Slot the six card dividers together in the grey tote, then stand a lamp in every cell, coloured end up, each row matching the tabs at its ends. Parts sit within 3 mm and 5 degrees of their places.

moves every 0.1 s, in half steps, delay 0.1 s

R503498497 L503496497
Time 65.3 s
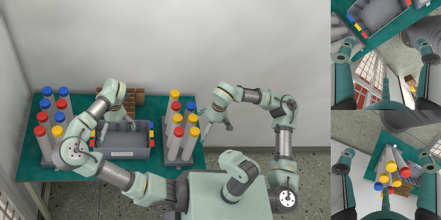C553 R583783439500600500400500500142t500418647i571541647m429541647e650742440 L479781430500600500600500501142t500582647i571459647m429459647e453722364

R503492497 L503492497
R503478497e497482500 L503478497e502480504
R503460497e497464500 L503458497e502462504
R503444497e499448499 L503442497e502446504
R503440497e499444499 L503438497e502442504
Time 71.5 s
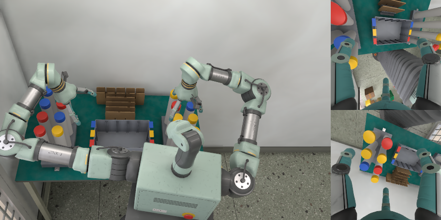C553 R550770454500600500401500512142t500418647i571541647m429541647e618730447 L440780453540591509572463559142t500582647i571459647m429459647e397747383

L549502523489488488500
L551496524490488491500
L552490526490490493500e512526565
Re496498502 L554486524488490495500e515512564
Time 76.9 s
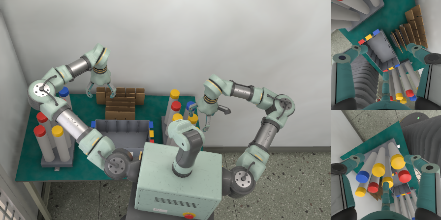C553 R579793455500600500422500437093t500440647i545526647m455526647e646741438 L460790485499600504493496600093t500560647i545474647m455474647e416732426

R513508498t500509500i490494500m510494500 L529584569506500500500t500491500i490506500m510506500
Rt500509500i496497500m504497500 L529584569506500500500t500491500i489506500m511506500
Rt500511500i495497500m504497500 L529582569508500500500t500490500i489506500m511506500
Rt500512500i497499500 L529582569t500488500i489507500m511506500
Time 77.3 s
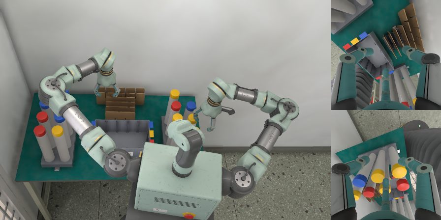C553 R582796456500600500430500429069t500452647i534520647m466520647e649742435 L465805497499600507493493600068t500549647i533481647m467481647e423737436

Rt500504499i491495498m509495498 L529582569507500501500t500488500i489507500m511507500
Rt500502500i499500500m502500500 L529584569507500501500t500487500i489507500m511507500e560546559
Rt500502500 L529584569t500487499i494503499m505503499
L529584569506498500500t500487499i495503499m505503499
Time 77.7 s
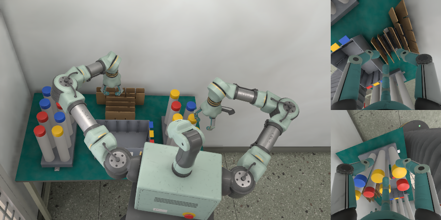C553 R582796456500600500429500429055t500460646i529517646m471517646e649742436 L469819509499599510493490599038t500534647i520489647m480488647e431745446

Rm498501500 L529582569506498500500t500490499i498501499m502501499
R503498497500498500500 L529582569507500501500t500496499i491505497m509505497
L529580566507500501500t500498500i499500500m501501500
L526568555t500497499i497502498m503502498
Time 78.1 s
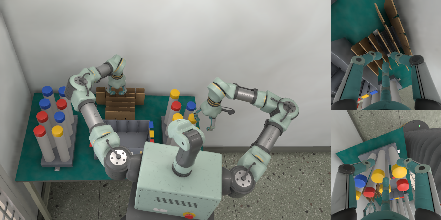C553 R582796456500600500430500429057t500463647i531518647m468519647e649742436 L474834522499599512492488599021t500521646i515492646m485491646e442754454

L518550540506500500500t500489496i489506494m511506494
R500498497 L510528522t500501500i500500501m500500501
Lt500495498i493504497m507504497
Lt500503503i508496504m493496504
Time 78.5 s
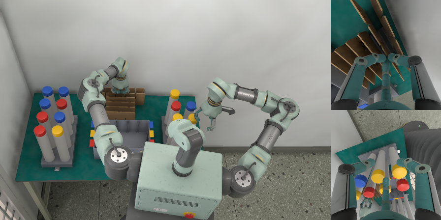C553 R583796456500600500430500429058t500463647i532518647m468519647e649742435 L478844530499599515493485599005t500515644i507496643m492496643e452762459

Lt500498500i499501499m501501499
Lt500503502i507496503m493496503
hold
hold
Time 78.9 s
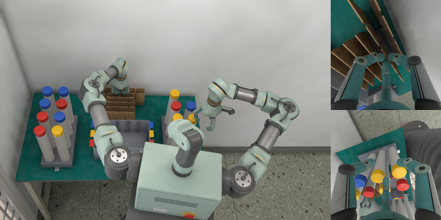C553 R582796456500600500430500429058t500463647i532518647m468519647e649742436 L478845530499599516493484598010t500516645i510494644m490494644e452763459

hold
hold
R501494496 L500496497
hold
L500496497
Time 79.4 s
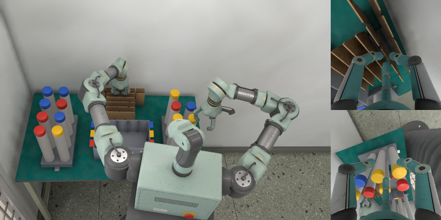C553 R582796456500600500430500429058t500463647i532518647m468519647e649742436 L478845531499599516493484598018t500518646i515492646m485492646e452763459

R501498496 L500496497
hold
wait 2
L503508494
L504518493
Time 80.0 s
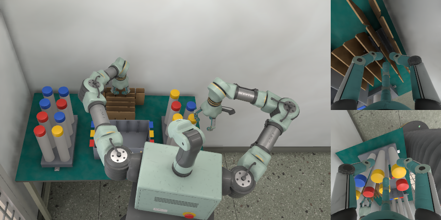C553 R582796455500600500430500429058t500463647i532518647m468519647e649742435 L477845531499599516493484598018t500518646i515492646m485492646e452763459

L504528493
L503530494
L501526496
L500518497t500497500i497501500m503501500
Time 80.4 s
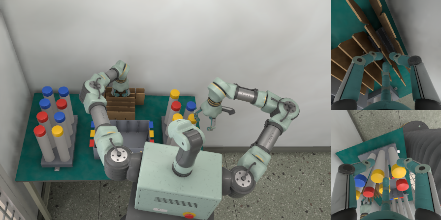C553 R582796455500600500430500429058t500463647i532518647m468519647e649742435 L478850530499599516493484599018t500518646i515492646m485492646e453766459

L500510497t500496500i496502500m504502500
L501504499t500496500
Lt500496500i496502500m504502500
Lt500496500i496502500m504502500
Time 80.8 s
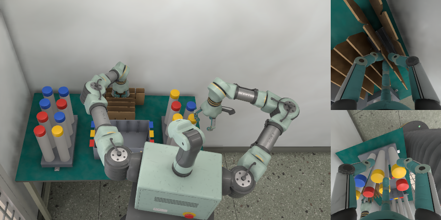C553 R582796455500600500430500429058t500463647i532518647m468519647e649742435 L478852530499599516493484599011t500514646i511493646m489493646e454768459

Lt500496500i496502500m504502500
Lt500499500i496503500m504503500
Lt500501500i496503500m504503500
Li500501500m505503500
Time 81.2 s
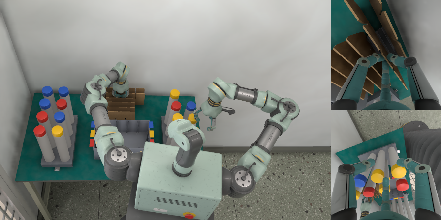C553 R582796455500600500430500429058t500463647i532518647m468519647e649742435 L478852530499599516493484598004t500512647i508495647m492495647e454768459

Lt500491496i491506494m509506494
L501494496t500483491i481511486m518511486
L501482496t500477487i474515479m524514478
L500462494
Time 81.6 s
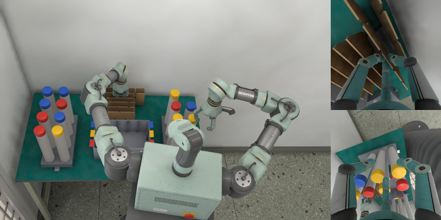C553 R582796455500600500430500429058t500463647i532518647m468519647e649742435 L478852530499599515493485599000t500511646i506496646m495496646e454768459

L501434496m523514480
L500408497
L500380497i476515480
L501364493
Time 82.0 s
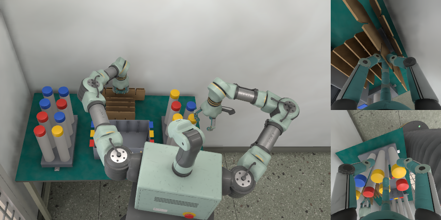C553 R582796455500600500430500429058t500463647i532518647m468519647e649742435 L478841530499599516492484598000t500509646i506496646m495496646e452762459

L502368480
L505388462497500500500
L509426427494500500500
L513462393493500499500
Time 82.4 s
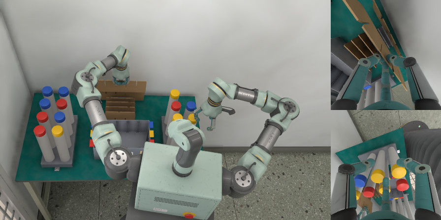C553 R582796455500600500430500429058t500463647i532518647m468519647e649742435 L478821527499599515493484599000t500509646i506496646m495496646e447749457

L516488366490500499500
L518500352490500499500
L517504346490500499500e440490454
L520506343490500499500e450490457
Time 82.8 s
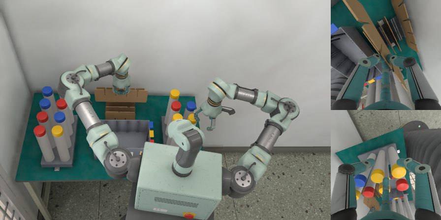C553 R582796455500600500430500429058t500463647i532518647m468519647e649742435 L481818505499599511493489599000t500509646i506496646m495496646e436744449

L520506343490500499500e455494460
L520508343489500498500
L519506347490502499500
L518506357490502499500
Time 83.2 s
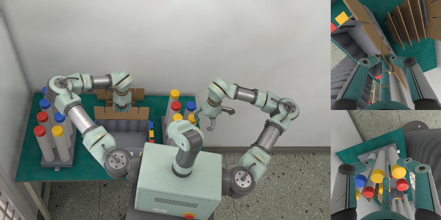C553 R582796455500600500430500429058t500463647i532518647m468519647e649742435 L484820479500600506492494600000t500509646i506496646m495496646e426743441

L515504379492500500500
L512502406492500500500
L508500437
R501498499 L507500463
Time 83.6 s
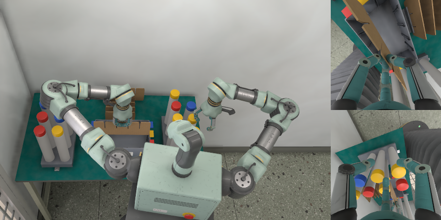C553 R582796455500600500430500429058t500463647i532518647m468519647e649742435 L486821459500600502493498600000t500509646i506496646m495496646e422744437

L505500480
L502498491499500499500
hold
hold
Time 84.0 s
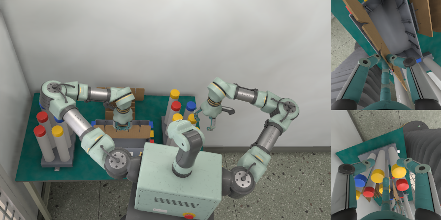C553 R582796455500600500430500429058t500463647i532518647m468519647e649742435 L486821456500600500493500600000t500509646i506496646m495496646e421745436

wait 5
L501498499
hold
hold
L503508497506498503500
L506516497507498504500
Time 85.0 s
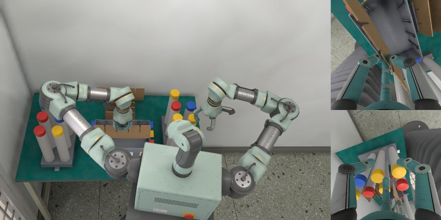C553 R582796455500600500430500429058t500463647i532518647m468519647e649742435 L486821456500600500493500600000t500509646i506496646m495496646e421745436

L506530497507498504500
L503542497
L500558497
L500570497e511538515
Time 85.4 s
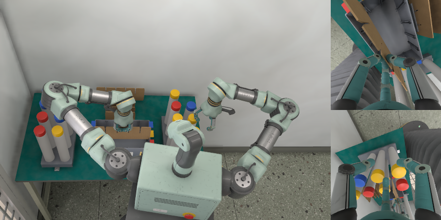C553 R582796455500600500430500429058t500463647i532518647m468519647e649742435 L487826456498600504492496600000t500509646i506496646m495496646e422747438

L501582499e514546518
L501590499e515550519
L501590499e514554515
L500582497e513552512
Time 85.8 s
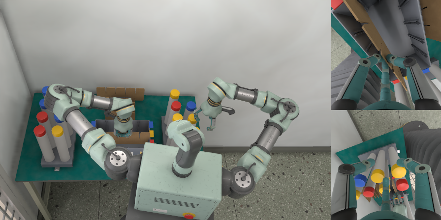C553 R582796455500600500430500429058t500463647i532518647m468519647e649742435 L487839456498600504492496600000t500509646i506496646m495496646e424754440

L500564497e510538509
L501544496
hold
L501508496t500485491i481511486m518511486
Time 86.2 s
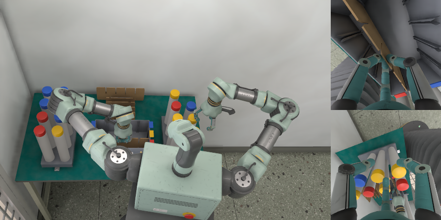C553 R582796455500600500430500429058t500463647i532518647m468519647e649742436 L487852456498600504492496600000t500509646i506496646m495496646e426761442

L500500497t500495497i493504496m506504496
Lt500501500i501500500m499500500
L501496499t500502500i502499500m498499500
L501492499t500503500i503499500m497499500
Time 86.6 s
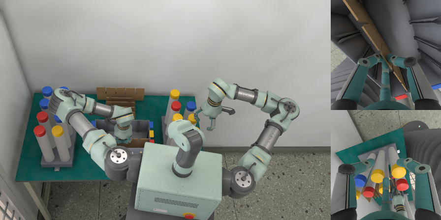C553 R582796455500600500430500429058t500463647i532518647m468519647e649742436 L487852456498600504492496600001t500511646i507496646m494495646e426762442

L500478497t500504500i503498500m497498500
L500460500t500507500i507497500m492496500
L499440507t500504500m492497500
L498428526503500500500m494498500
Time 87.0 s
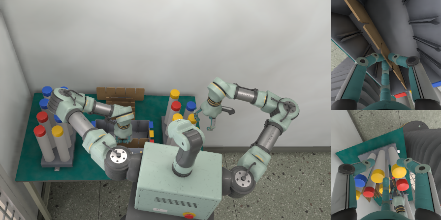C553 R582796455500600500430500429058t500463647i532518647m468519647e649742436 L486850456498600504492496600010t500516646i510493646m490493646e425760442

L495444560506500500500
L490468598508500500500m499500501
L484492628510500501500e525490523
L484502647510500501500e537494533
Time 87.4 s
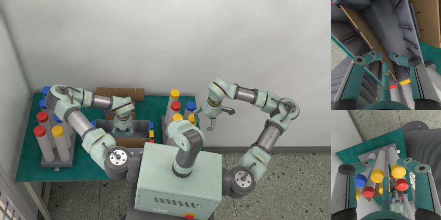C553 R582796455500600500430500429058t500463647i532518647m468519647e649742436 L486841465499600506492494599019t500518646i515492646m485491646e425755441

L483504654510502501500
L483504654513502501500
L483504654513500501500
L483506654513500501500
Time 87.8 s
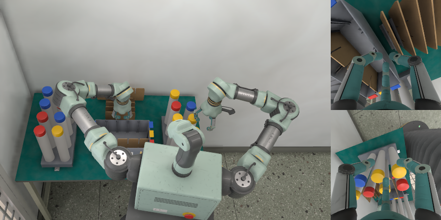C553 R582796455500600500430500429058t500463647i532518647m468519647e649742435 L483842491498599511493488599019t500518646i515491646m484491647e431755447

L483506654513500501500
L481508653513500501500
L482506645513500501500
L484506634513500501500
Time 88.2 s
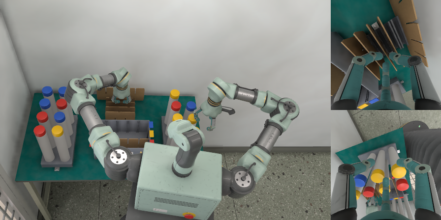C553 R582796455500600500430500429058t500463647i532518647m468519647e649742435 L480843518498598518493482598019t500518646i515492646m484491647e442759454

L488504605
L493502574507500501500
L496500540
hold
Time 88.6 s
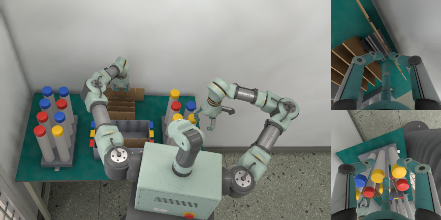C553 R582796455500600500430500429058t500463647i532518647m468519647e649742435 L478845538498597523493477597019t500518646i515492646m484491647e456765461

L500496503503500500500
L500496497
hold
hold
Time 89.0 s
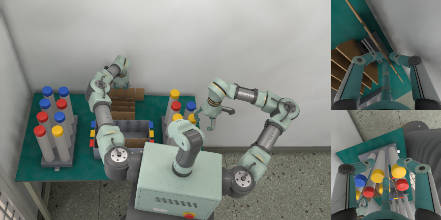C553 R582796455500600500430500429058t500463647i532518647m468519647e649742435 L477845540498597524493476597019t500518646i515492646m484491647e458766461

hold
L500508494
L500520492
L500530492
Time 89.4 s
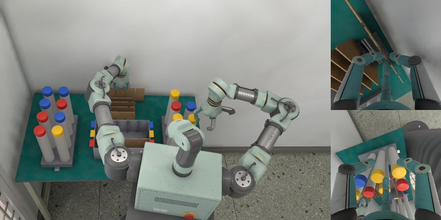C553 R582796455500600500430500429058t500463647i532518647m468519647e649742435 L477846540498597524493476597019t500518646i515492646m484491647e458766461

L501532493
L501526496
L501518496t500497501i497502501m504502500
L501510496t500496501m505503500
